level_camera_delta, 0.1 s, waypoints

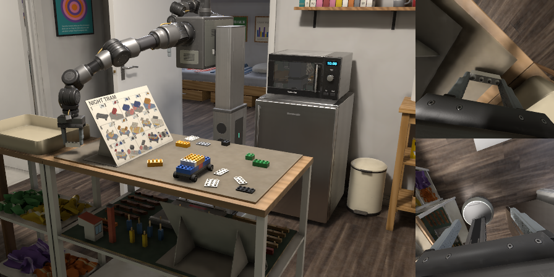R -215 286 2821, 0 100 0, 50 0 87, 110. L -601 576 1820, -2 100 3, -100 -2 4, 63. Base. Camera 637, 0 29 96, 100 0 0

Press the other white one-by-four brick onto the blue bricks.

R501500500500500500500 L510465578503496500490 B500500500
